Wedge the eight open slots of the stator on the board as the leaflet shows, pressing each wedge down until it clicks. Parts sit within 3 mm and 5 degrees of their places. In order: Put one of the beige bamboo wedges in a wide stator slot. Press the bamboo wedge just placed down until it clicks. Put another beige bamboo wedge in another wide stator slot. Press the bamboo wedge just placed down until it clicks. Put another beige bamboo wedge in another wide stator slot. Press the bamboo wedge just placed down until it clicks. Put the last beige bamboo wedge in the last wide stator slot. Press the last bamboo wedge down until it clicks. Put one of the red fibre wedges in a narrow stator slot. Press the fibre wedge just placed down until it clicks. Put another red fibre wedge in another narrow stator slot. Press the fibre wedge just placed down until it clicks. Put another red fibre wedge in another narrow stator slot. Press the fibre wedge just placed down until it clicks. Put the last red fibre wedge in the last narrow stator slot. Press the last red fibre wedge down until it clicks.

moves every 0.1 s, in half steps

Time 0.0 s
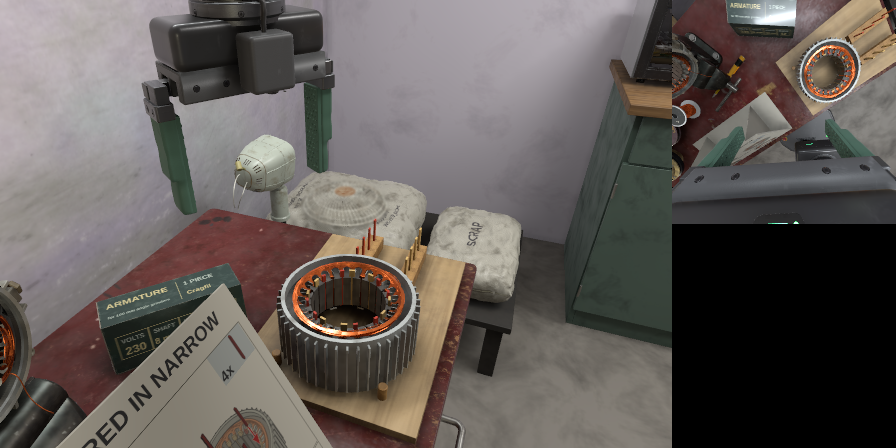C532 R478542336500600500582500558110e554469284

R503500500500500500460
R512504511500498500460
R525510529500494500460
R541520553500490500500
R556530574500486500500
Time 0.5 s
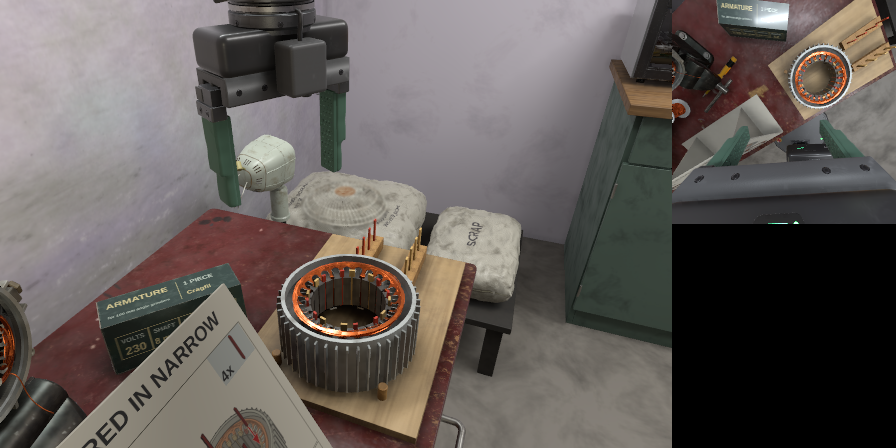C532 R485545345500600500578500562084e554469286

R567534587500480500460
R571536591500476500460
R569540589503476500463
R568544588503474500500
R569548586501474499500
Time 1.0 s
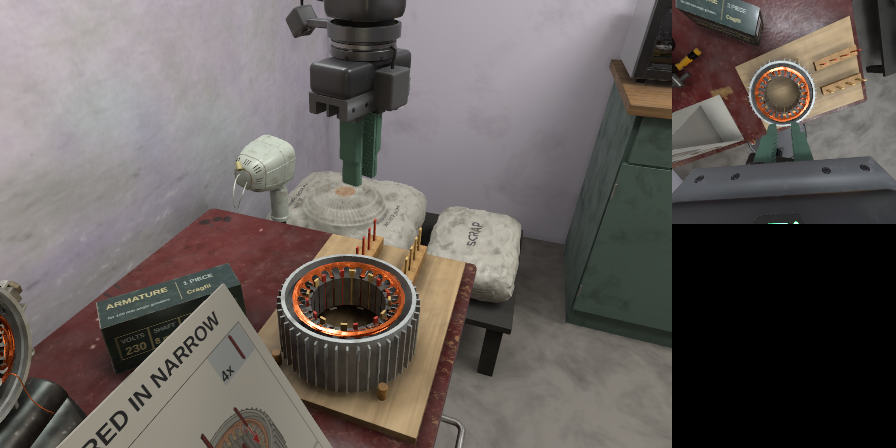C532 R504557369499600499562501579018e552470294

R568552585501474499500
R564560581503474500500
R559568577503476500500
R552578567501480499500
R543586556501482499500
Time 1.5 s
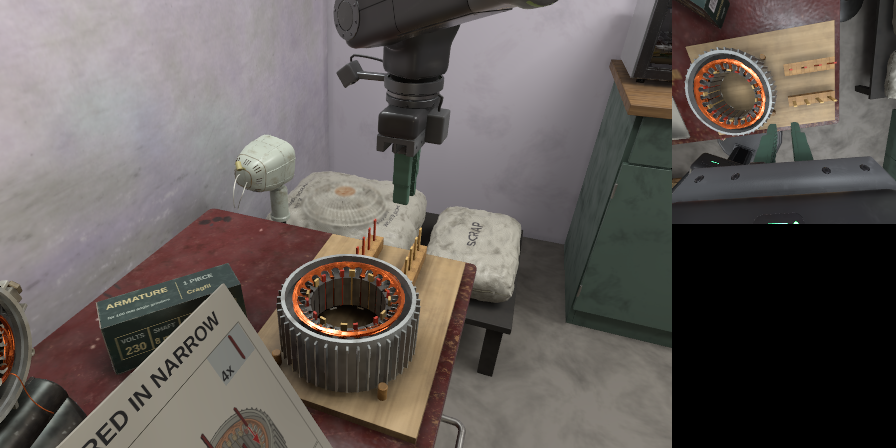C532 R520576390500600499543501590018e548475311

R529580536501486499500
R514562517
R504536504
hold
hold
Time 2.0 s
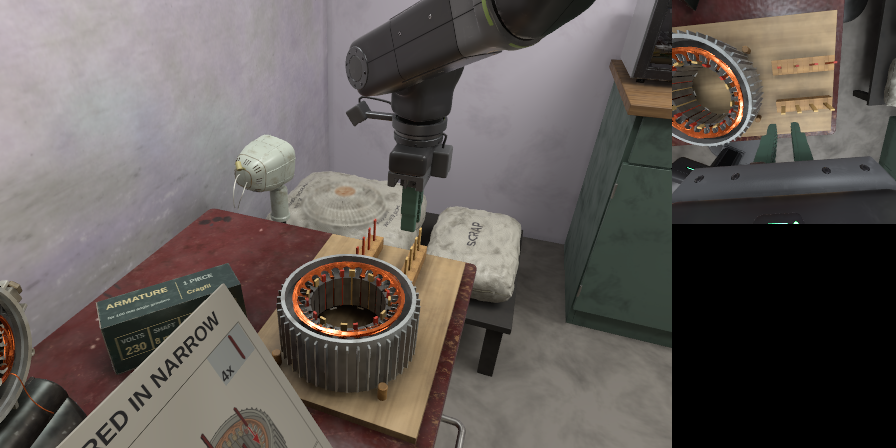C532 R523588394500600500539500592018e545479319

R500500497
hold
R501504499
R501524499
R500546497
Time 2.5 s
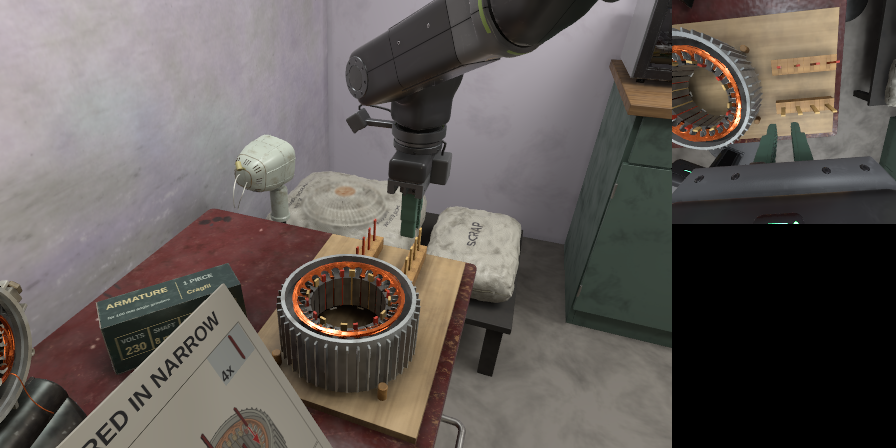C532 R523592394500600500539500592018e545480321

R500560497
R501560499501500501500
R501550499
R501534499
R500516497
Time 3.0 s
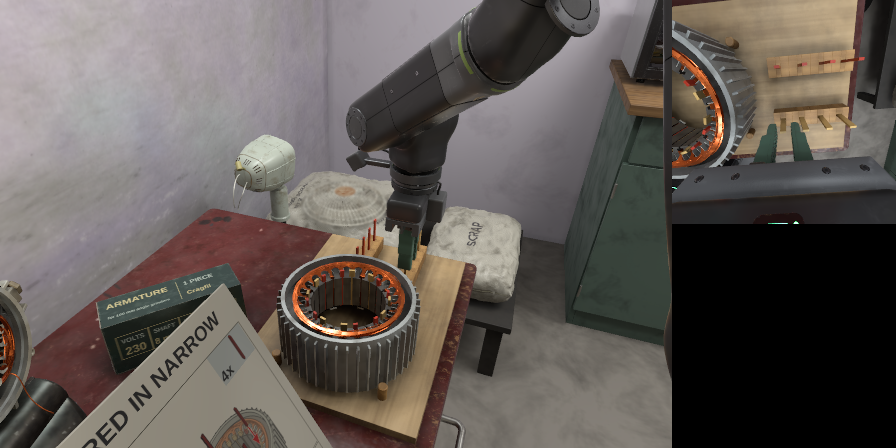C532 R523605394500600500539500592018e541484327

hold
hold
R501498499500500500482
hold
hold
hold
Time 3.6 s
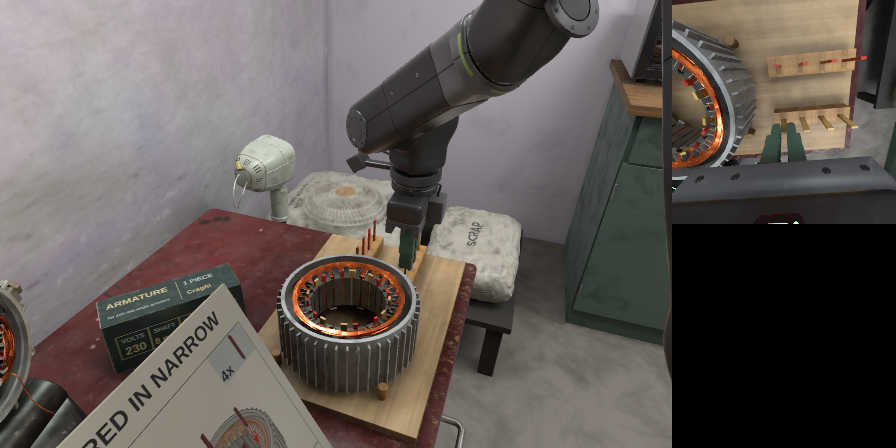C532 R523605394500600500539500592007e541484328

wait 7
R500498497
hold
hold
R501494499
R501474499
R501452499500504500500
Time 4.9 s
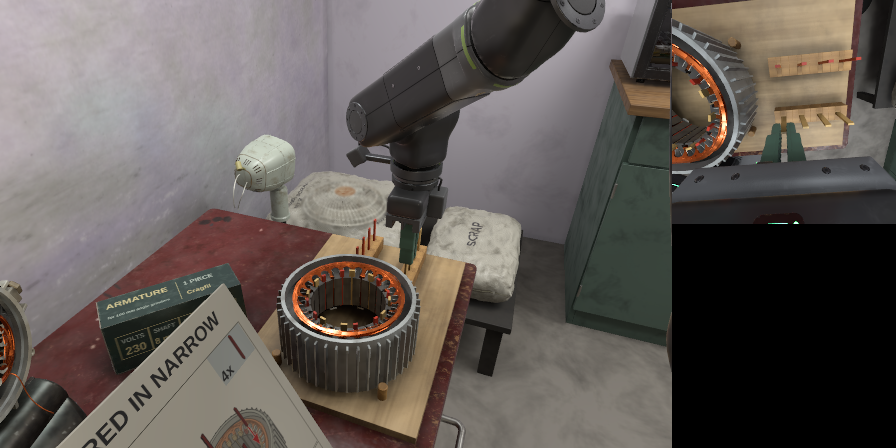C532 R523601394500600500540500592007e542483326

R501436499500518500500
R500430497500536500500
R499434496500556500500
R494444494500570500500
R486456489500576500500
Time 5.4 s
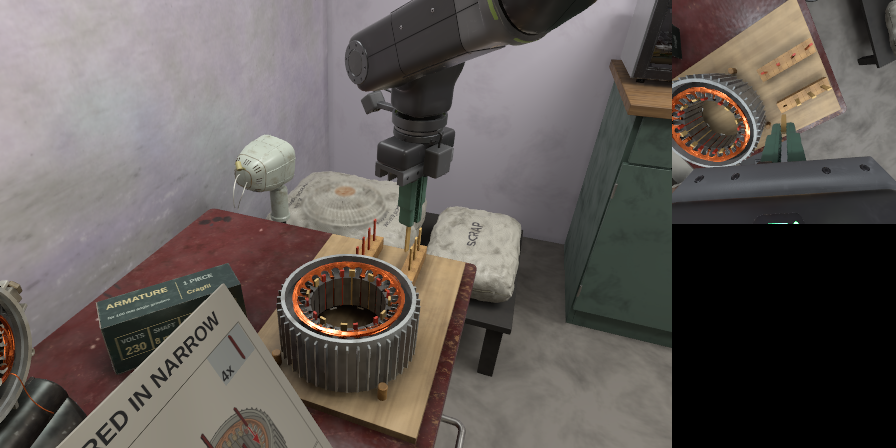C532 R522585393500600500578500563007e546478318

R478464482500578500500
R473476476499578501500
R468486472499576501500
R464494468500576500500
R461498468500576500500
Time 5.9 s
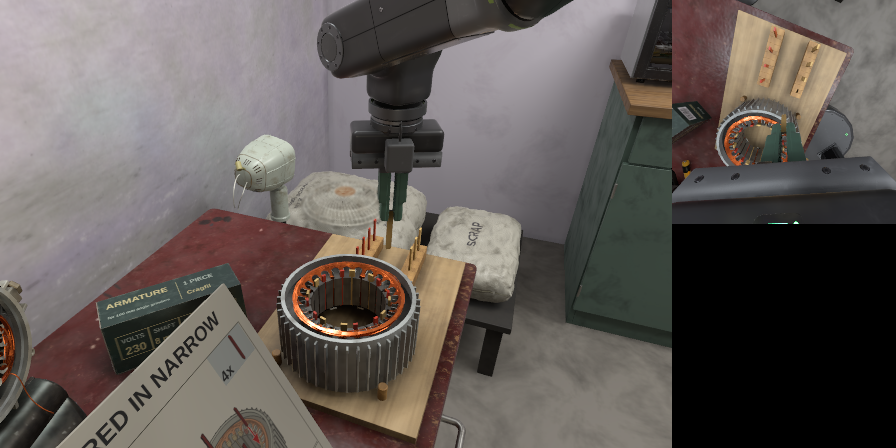C532 R513580386500600500600500494007e545476312

R457502464500568500500
R454508461499556501500
R467518471500534503500
R484526488
R496518496
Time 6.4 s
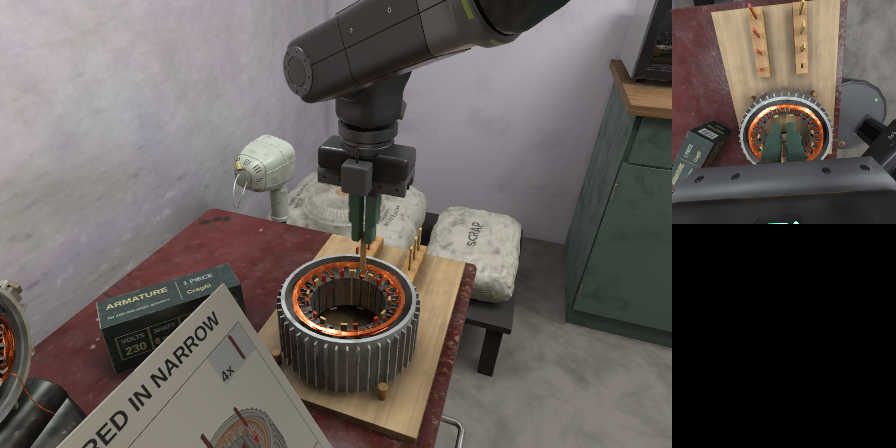C532 R504585380500600500592500460007e542476310

hold
hold
hold
R501502499499500499500
R501506499
R501512499
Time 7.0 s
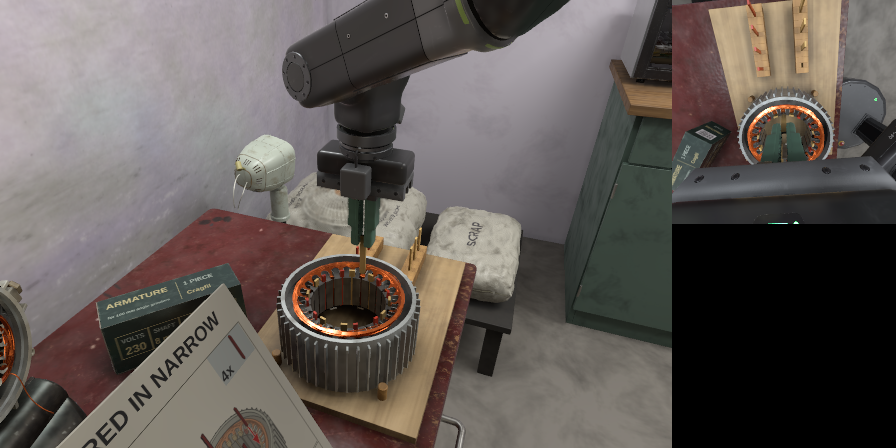C532 R504585379500600499592500461007e541477311

R501518499
R501526499
R501534499
R501538499
R501536499500500500510
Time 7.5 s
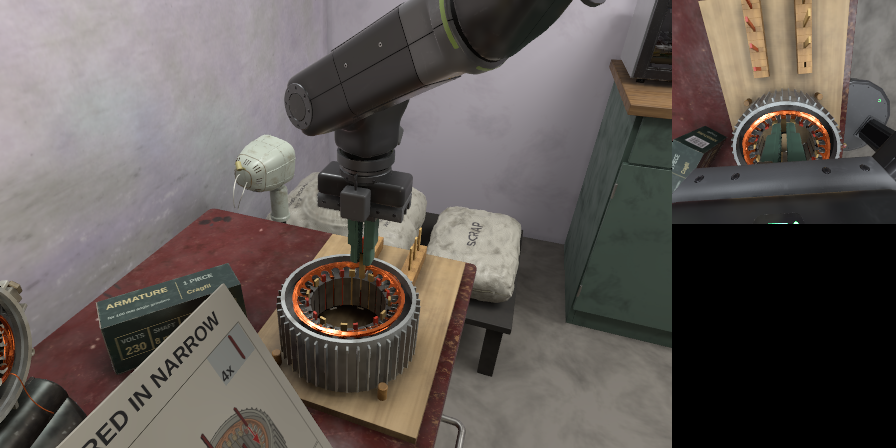C532 R504594380500600499592500461007e538479314

R501520499500500500508
R501506499
hold
hold
hold
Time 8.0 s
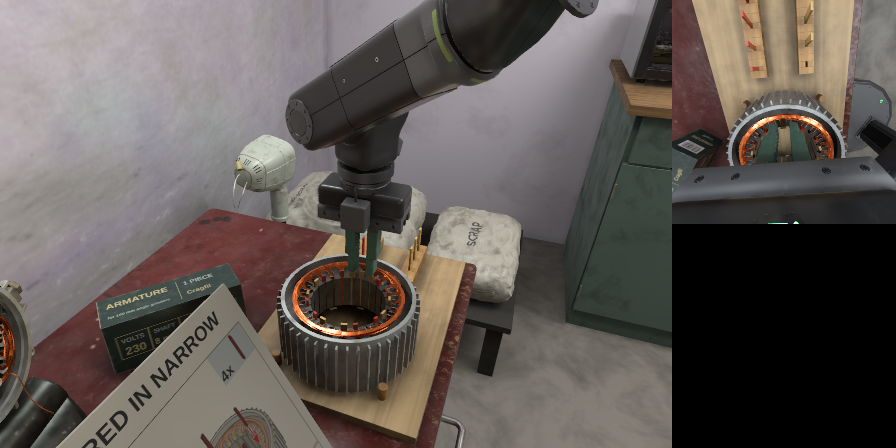C532 R504597379500600499592500461015e537480316

hold
hold
R499498496500500500485
R498496493
R498496493
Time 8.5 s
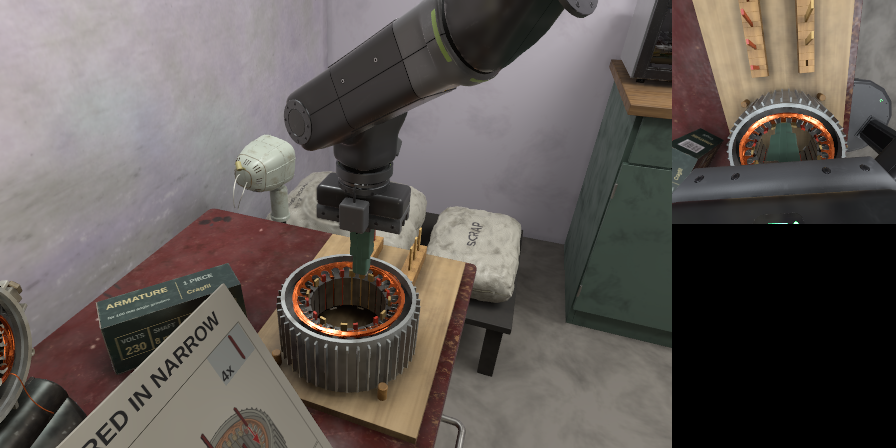C532 R504597379500600499592500461000e537480315

R500498494
hold
R500502497
R500506497
R501512499
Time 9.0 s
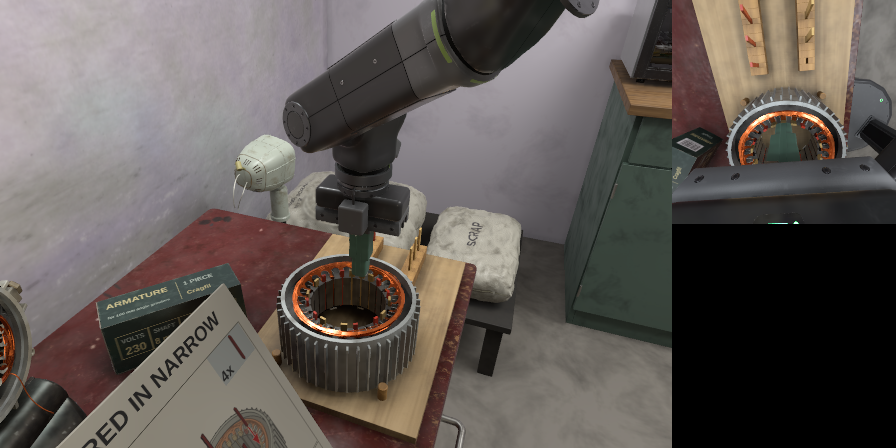C532 R504597378500600499592500461000e537480315

R501514499
R501518499
R501518499
R501518499
hold
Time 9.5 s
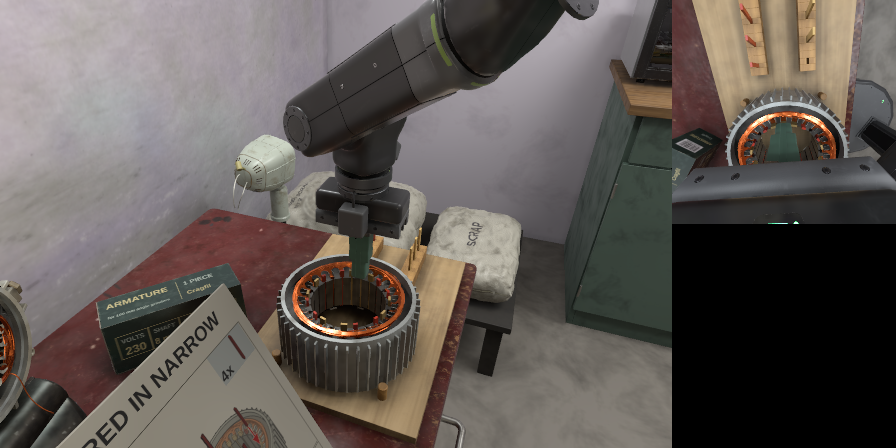C532 R504598378500600500592500461000e536480316

hold
hold
R501496499499500499518
R503478500499496499500
R514468511500476500500
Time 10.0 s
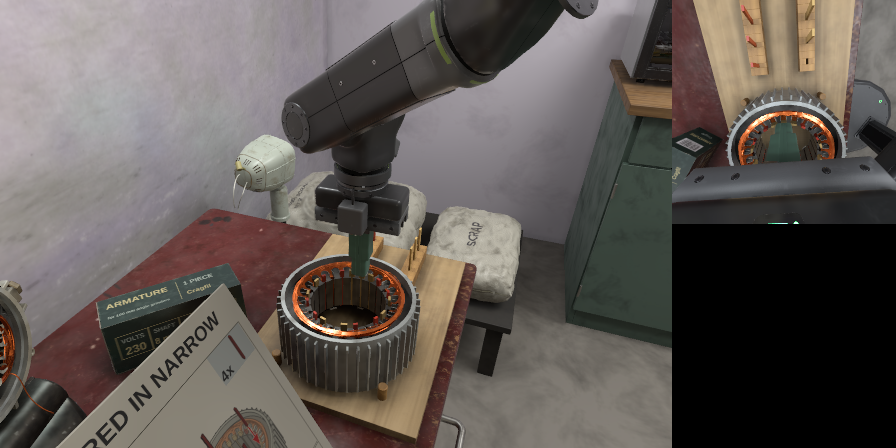C532 R504596379501600500592499462008e537480315

R527472524499452501500
R532484531499438501500
R530494529500432500500
R529498528501430499500
R529498525501428501500
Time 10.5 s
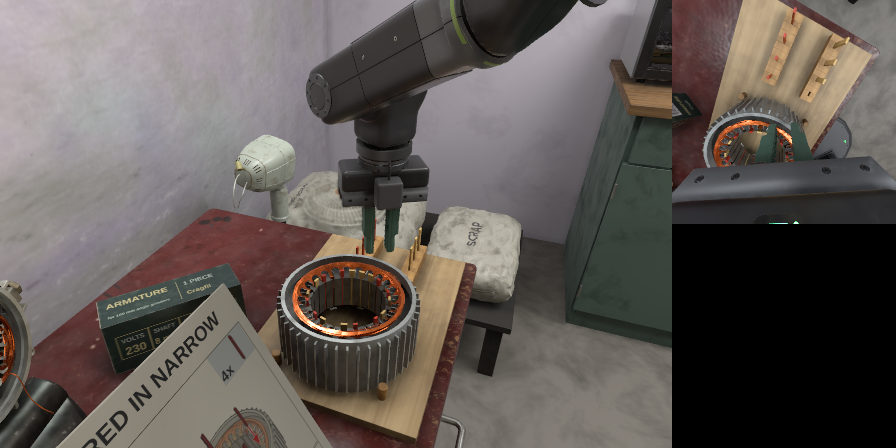C532 R511592386500600499598500518018e540479317

R527498524501428501500
R527498524501428499500
R527500526501428499500
R529500528500428500500
R534502531500432500500
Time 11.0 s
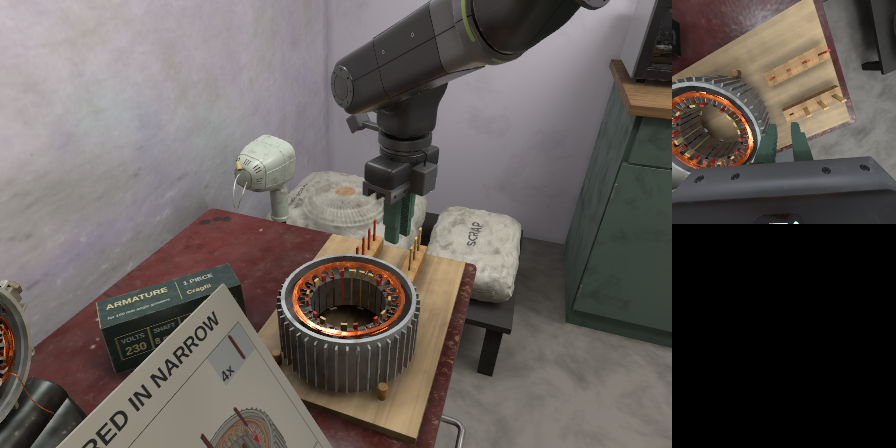C532 R519592394500600500564500577018e543481322

R537508533500440500500
R530518529500464500500
R522524518
R511516508
R504504501
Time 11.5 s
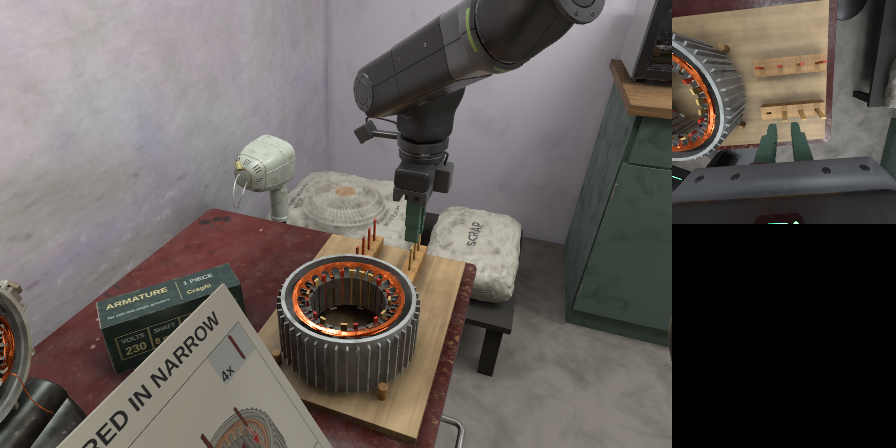C532 R526597400500600499539501592018e544484328

hold
hold
R499516499
R499534499501498501500
R499538499
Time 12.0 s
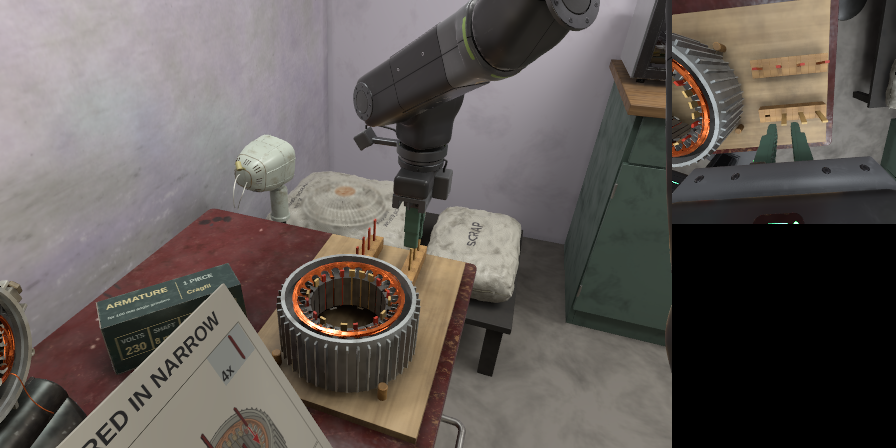C532 R526601401500600500539500592018e543485330

R501530499
R501516499
hold
hold
R500498497500500500482
hold
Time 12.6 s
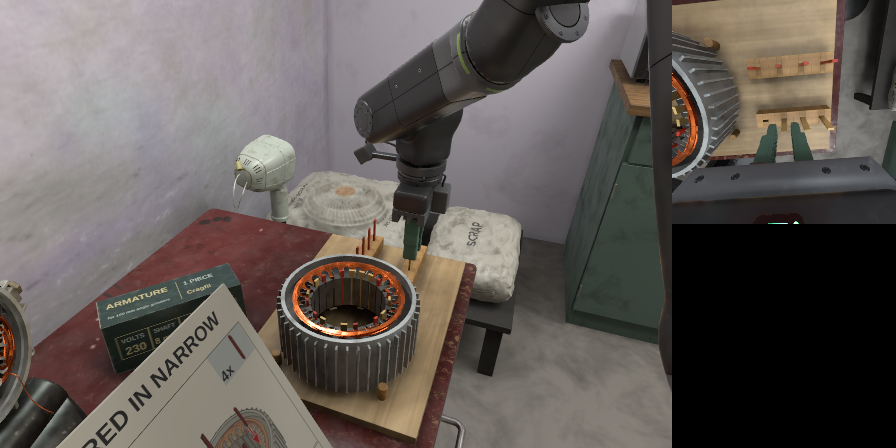C532 R526605400500600500539500592018e542486332

hold
hold
hold
hold
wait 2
R501476499
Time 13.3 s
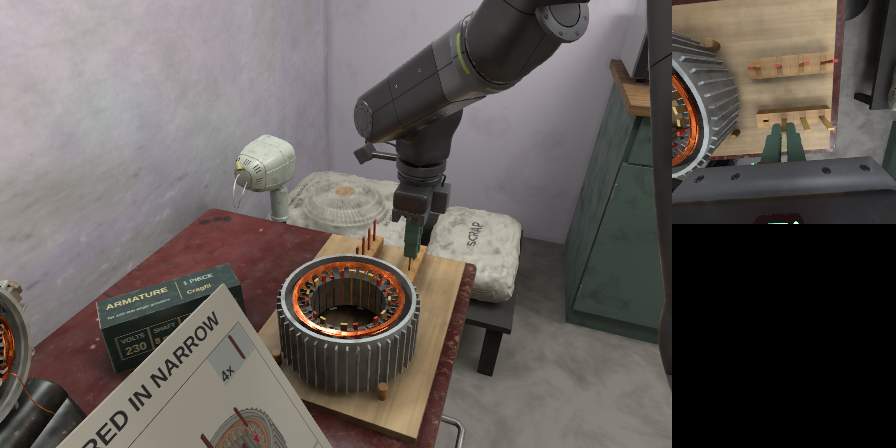C532 R526605400500600500539500592007e542486332

R501450499
R500422497
R494406494
R474412481
R450430463
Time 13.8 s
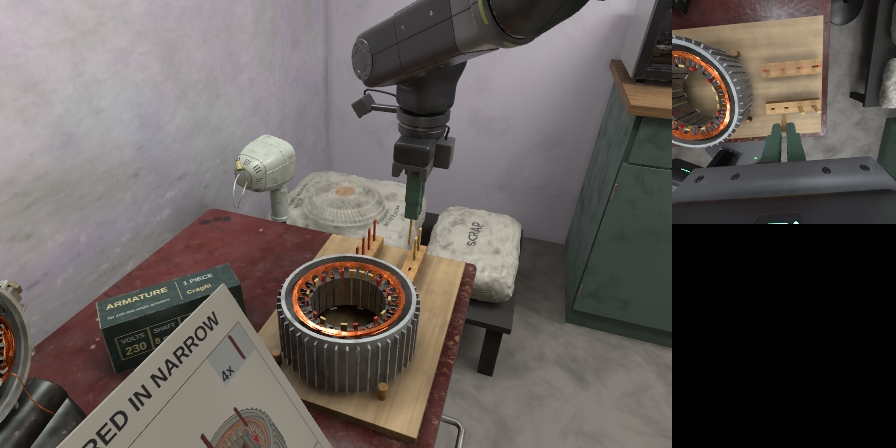C532 R523585399500600500539500592007e546480322

R424460443
R407486429
R398498424500500500500
R400500425
R410504432
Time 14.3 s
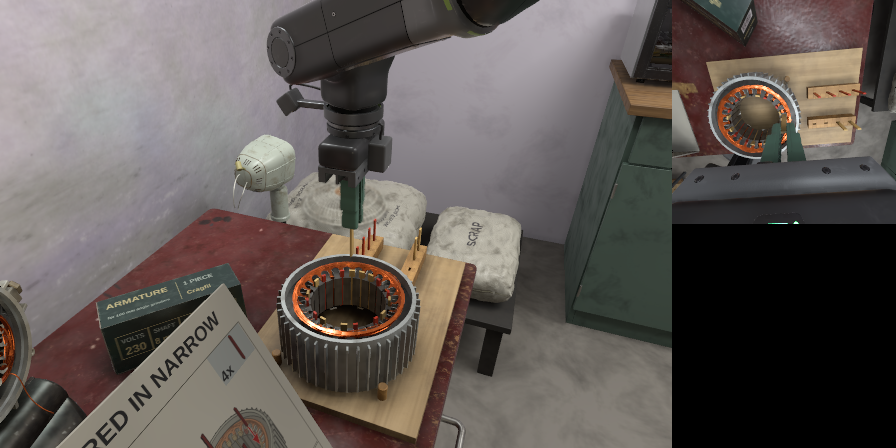C532 R498580381501600500539499592007e539477310

R424510443
R454520464
R481526485
R496518496
hold
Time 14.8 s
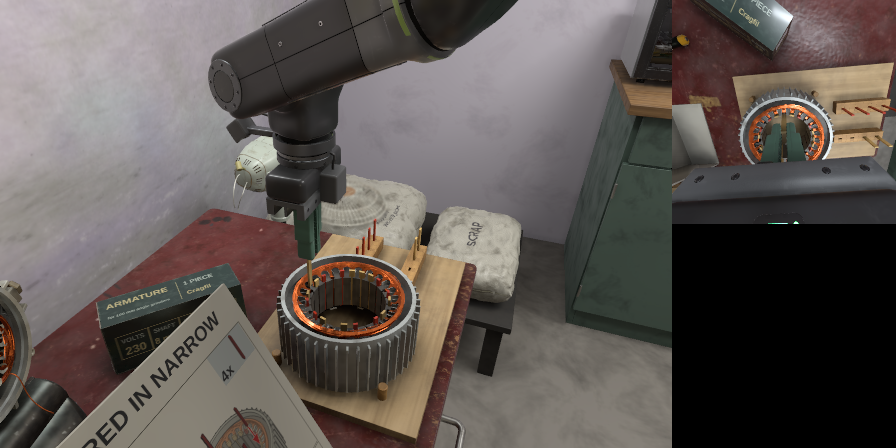C532 R486585373500600500539500592007e534478309

hold
hold
hold
R504502499
R504506499
R504510499
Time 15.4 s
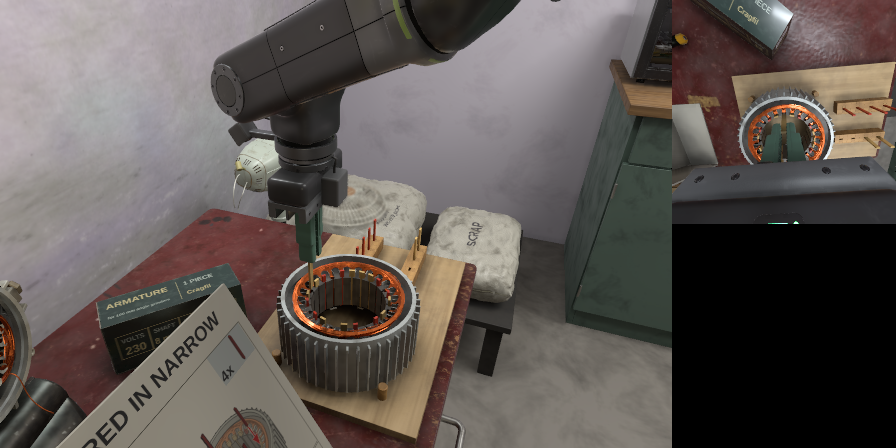C532 R487586373500600500539500592007e534479309

R501516499
R501526499
R501536499
R501540499
R501536499500500500510
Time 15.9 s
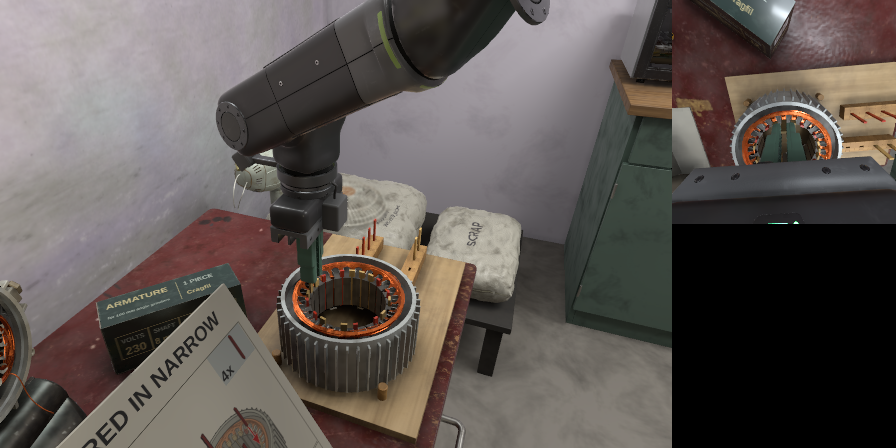C532 R487595372500600500539500592007e531481312

R501520499500500500508
hold
hold
hold
hold
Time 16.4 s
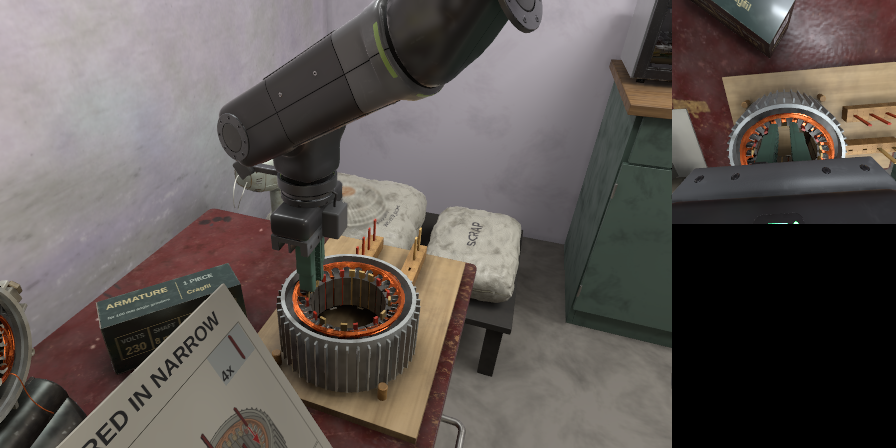C532 R487597372500600500539500592015e529481313

hold
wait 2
R504498499500500500485
R506498497
R507498496
R507498496
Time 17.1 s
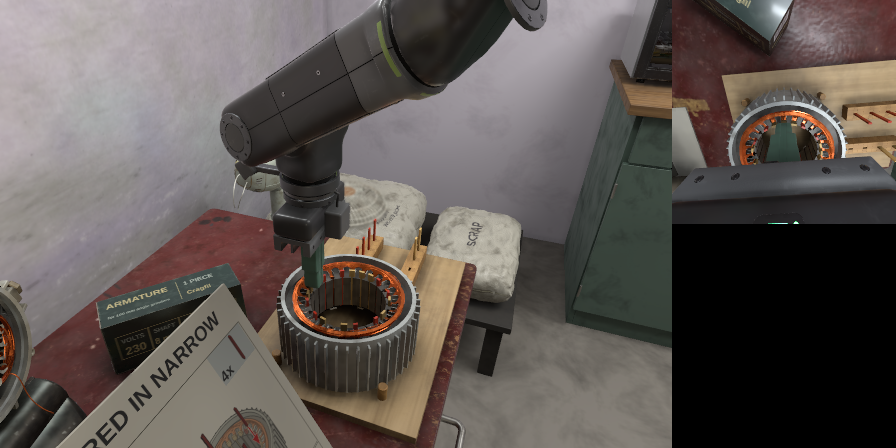C532 R488597372500600500539500592000e530481312

R506500497
R501502499
R501506499
R501512499
R501514499
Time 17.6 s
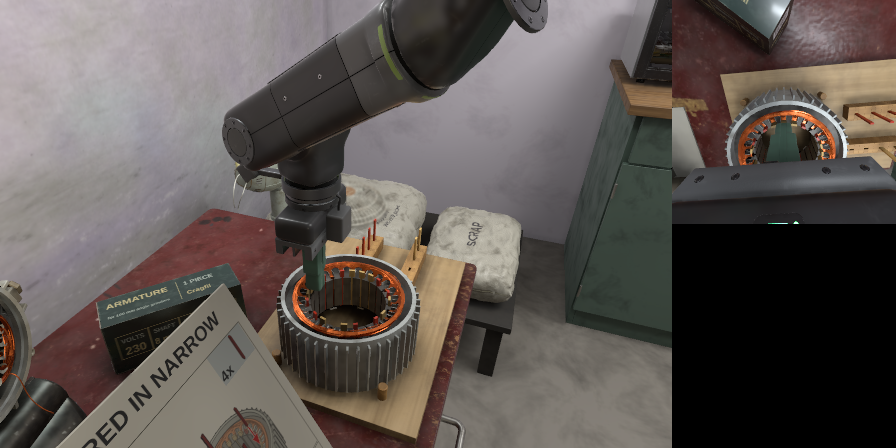C532 R488598372500600500539500592000e530481313

R501518499
R501518499
hold
hold
R503496500500500500518
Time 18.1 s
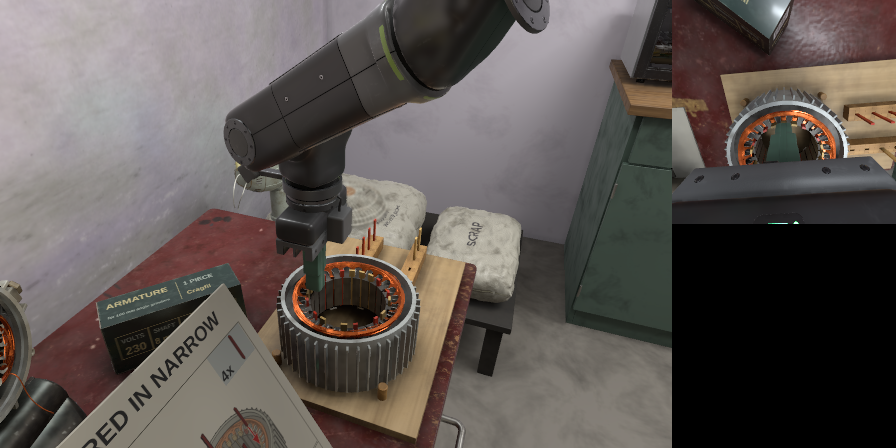C532 R488598372499600500539500592000e530481313

R507476504
R529466522
R553472543
R576486565
R589494578
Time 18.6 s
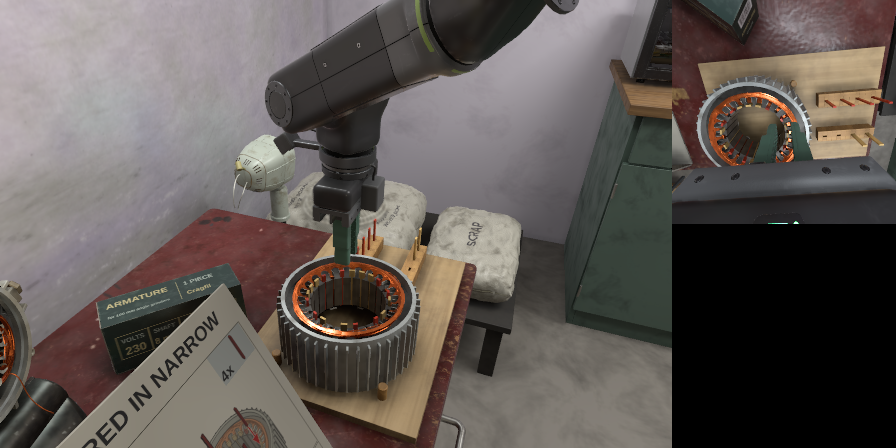C532 R501592383499600500539500592018e536480315

R593498582
R595498580
R593502579
R588506573
R563518553
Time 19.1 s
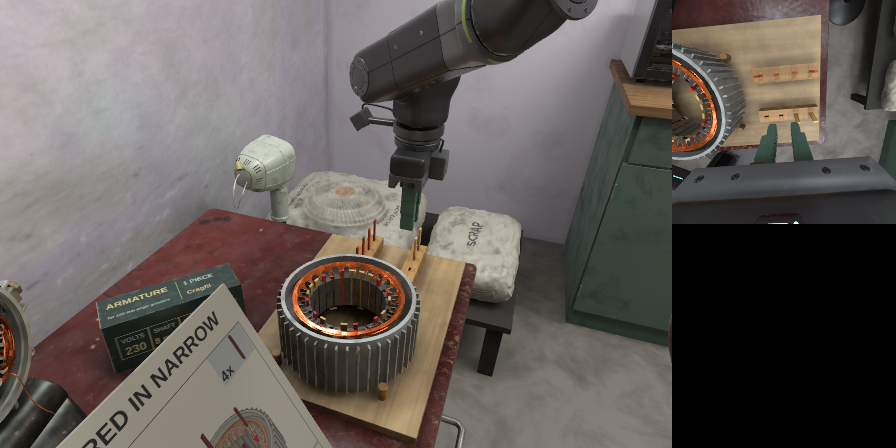C532 R526594405499600500539501592018e544484328

R536526529
R514518511
R503504503
R500498497501502499500
hold
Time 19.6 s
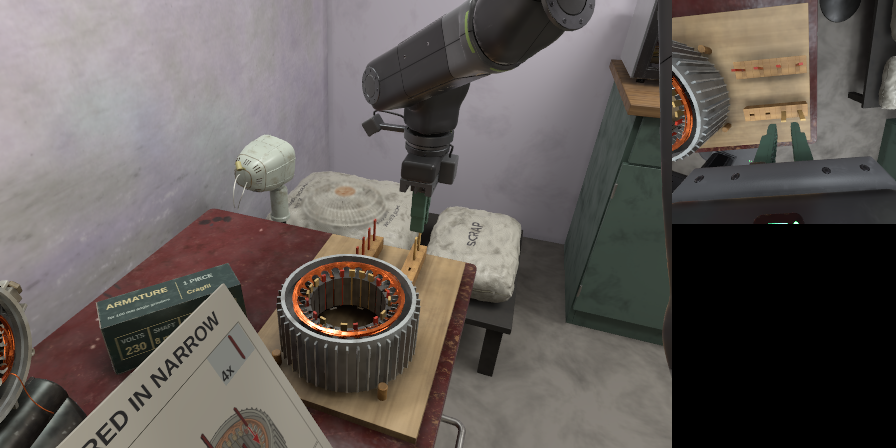C532 R529597407500600500540500592018e544486332

hold
R499518499
R499534499
R499538499
R500530497
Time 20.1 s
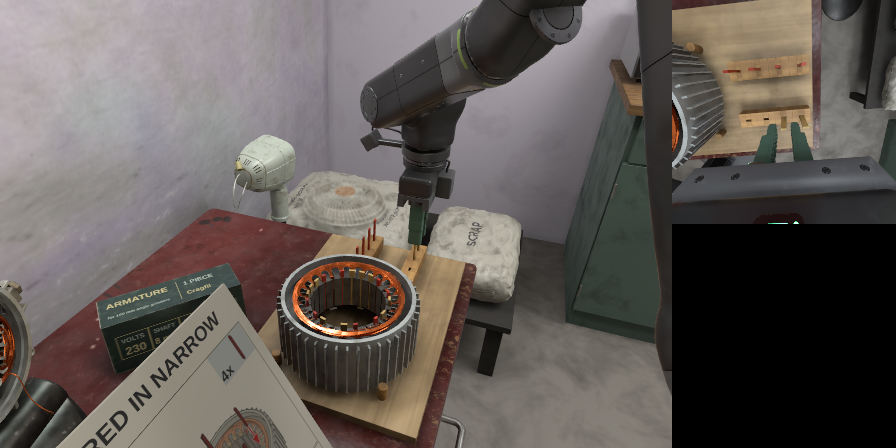C532 R529604408500600500540500592018e543488335

R500516497
hold
hold
R501498499500498500482
hold
R500498500500500500500
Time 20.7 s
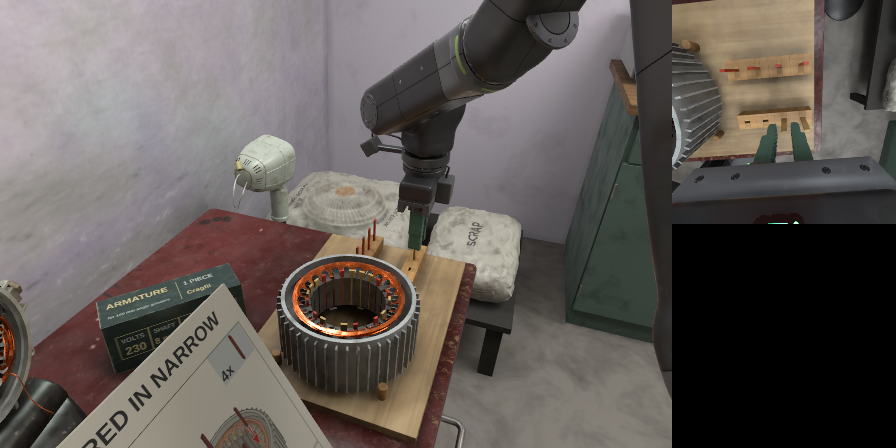C532 R529605407500600500539500592018e543489336

hold
R500500497
hold
hold
hold
R501478499
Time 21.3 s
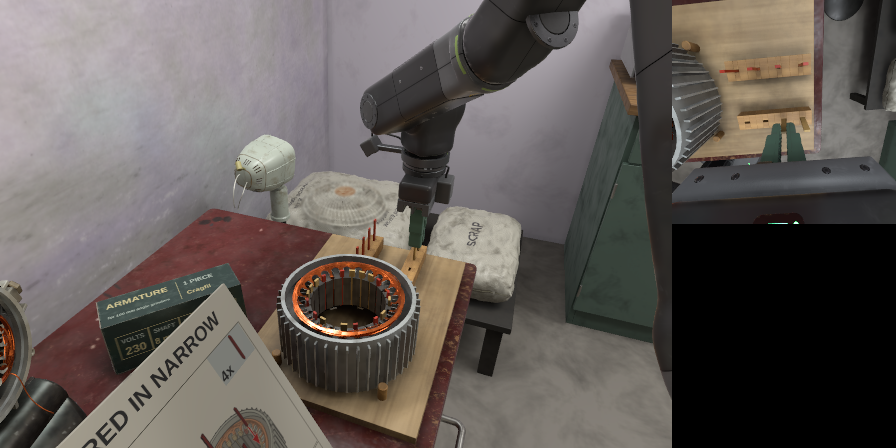C532 R529605408500600500539500592007e543489336

R501454499500498500500
R500428497500490500500
R497412494500478500500
R485410478500460500500
R472424457500444500500
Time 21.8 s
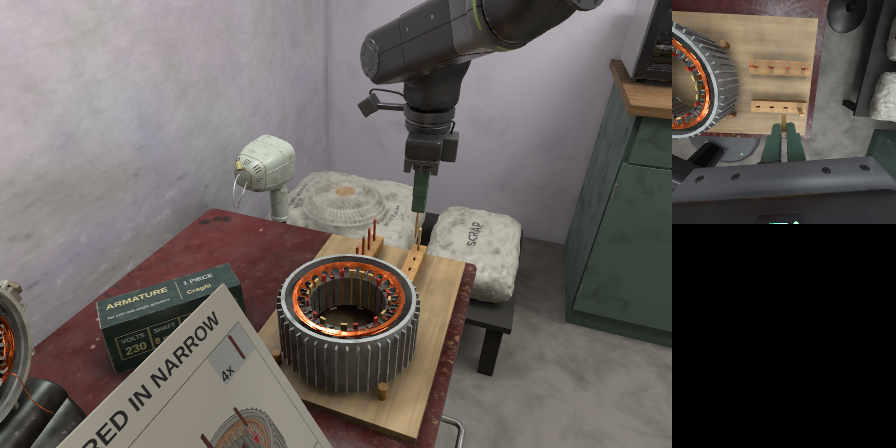C532 R527586406500600500522500598007e546482326

R459454436500434500500
R449484420499430499500
R446498415499428499500
R448500416500428500500
R448498416500428500500
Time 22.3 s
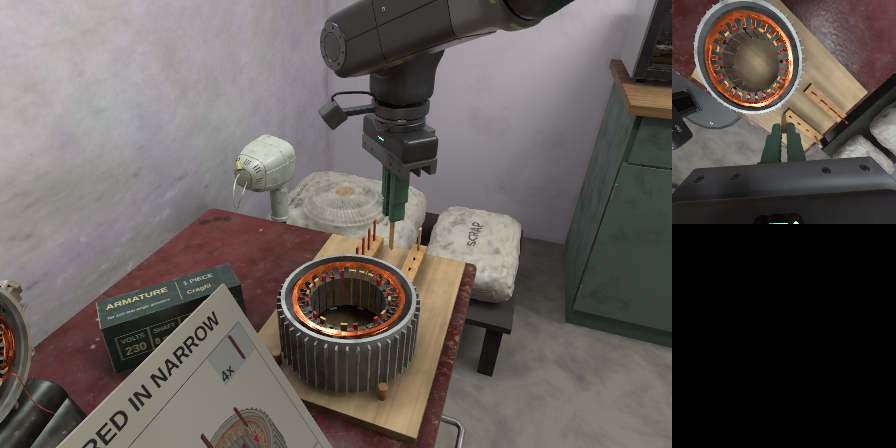C532 R514580385501600500456500590007e545476311

R446498415499428501500
R443500409499428501500
R442500408499432501500
R445502413500448500500
R453508427500464500500
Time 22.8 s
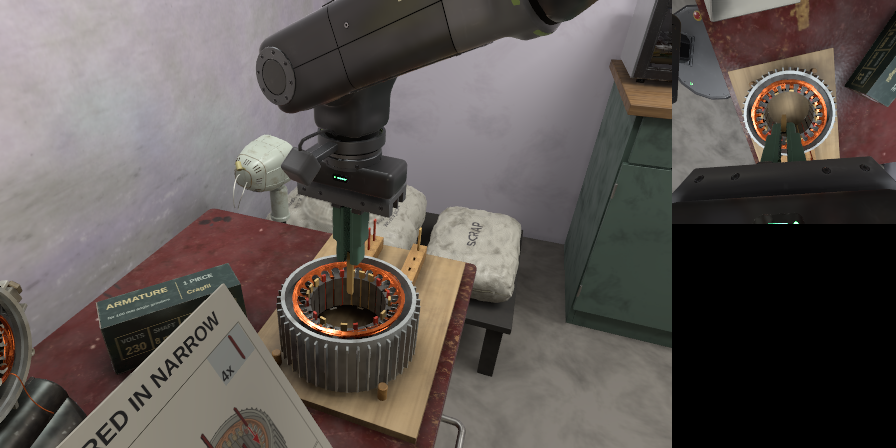C532 R498580361501600501412500547007e545473298

R472520454499482501500
R490526482
R497518497
hold
hold
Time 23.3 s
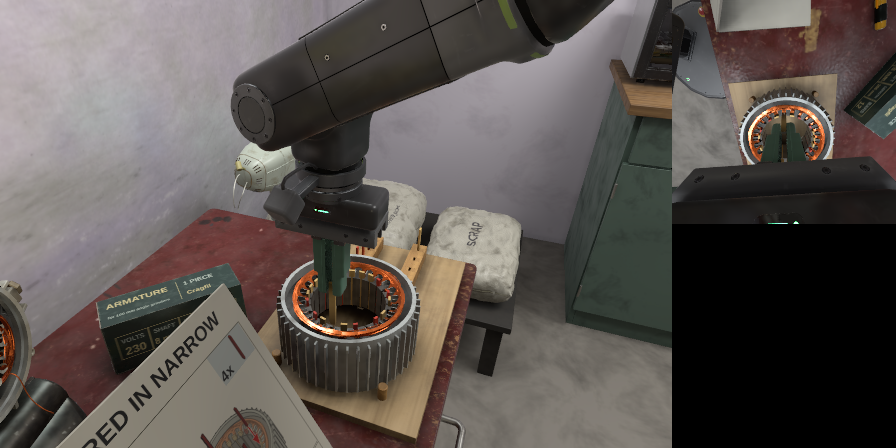C532 R494585355500600500408500539007e543473297

hold
R503502500
R501506501
R501510501
R501516499
R501528499
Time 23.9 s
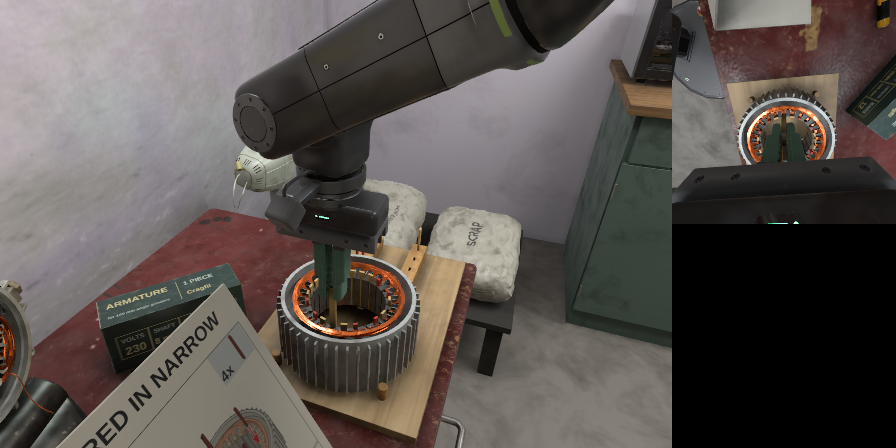C532 R494588355500600500408500539007e541473298

R500536500
R501538499
R501536499500500500510
R501522499501500501508
hold
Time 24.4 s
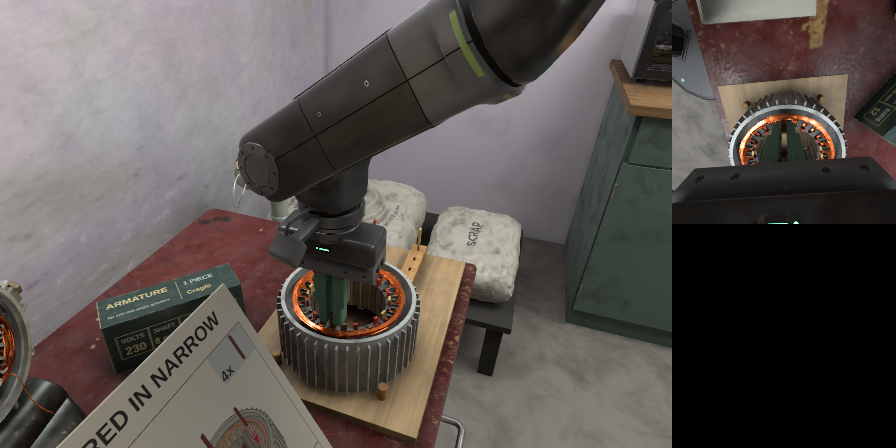C532 R494597355500600500408500539007e537476302

hold
hold
hold
hold
hold
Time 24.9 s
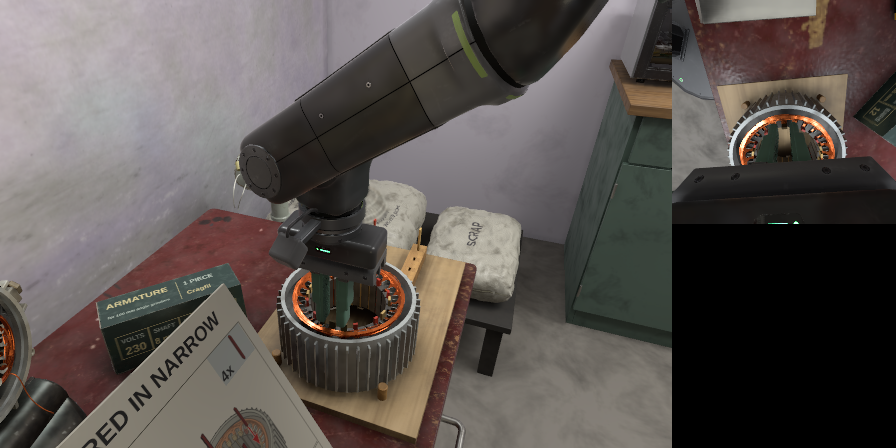C532 R494597355500600500408500539015e537475302

hold
hold
R503498503500500500485
R506498506
R506498506
R503498506
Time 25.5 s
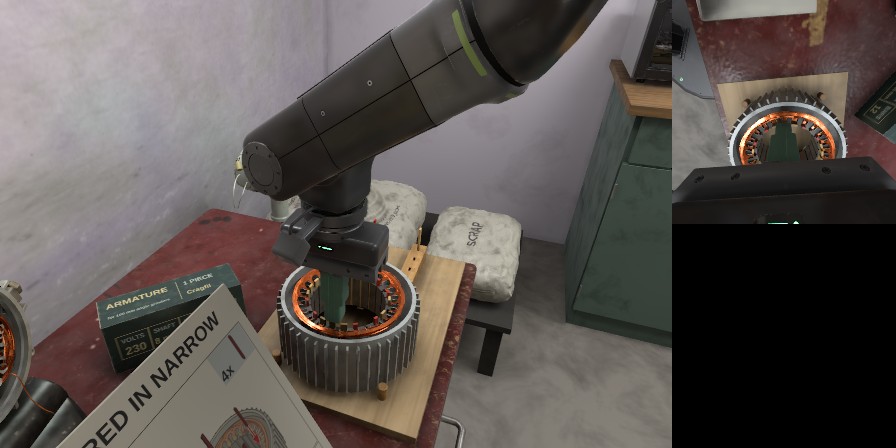C532 R494597356500600500408500539000e537476302

R503500503
R503502500
R501508499
R500512500
R500514500
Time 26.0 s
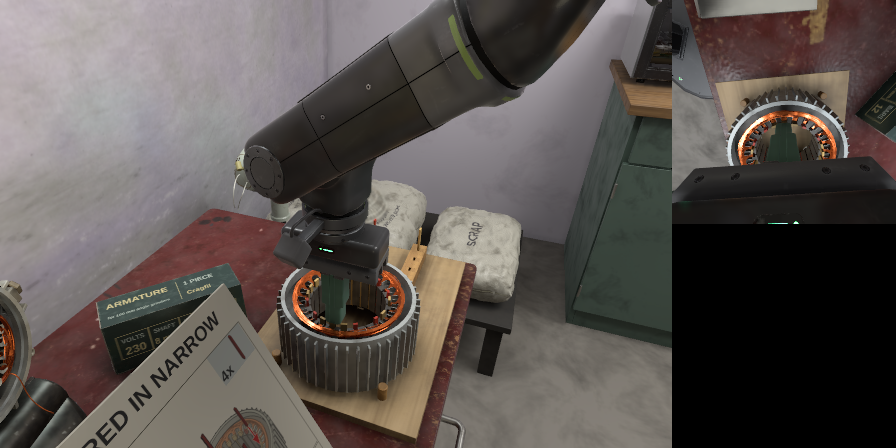C532 R495598356500600500408500539000e536476303

R501518499
hold
R501520499
hold
hold
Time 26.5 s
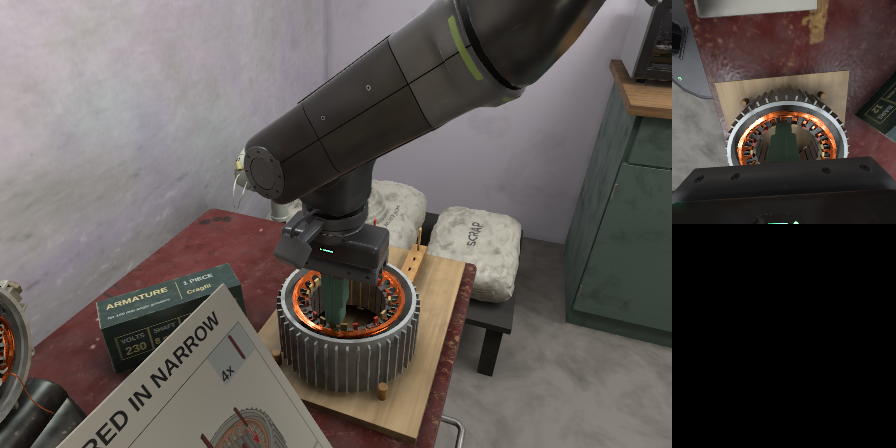C532 R495598356500600500408500539000e536476303

R503498500500500500518
R506478506500502500500
R520468528500518500500
R536472555500536500500
R549486576500554500500
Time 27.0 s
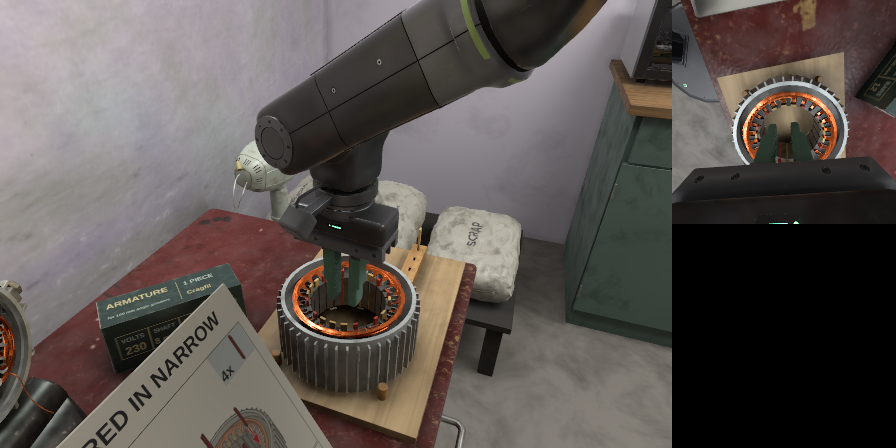C532 R499593363500600500414500552018e539475304

R554494585500568500500
R552498584500576500500
R552498578500576500500
R551498577501576499500
R551500577501576499500
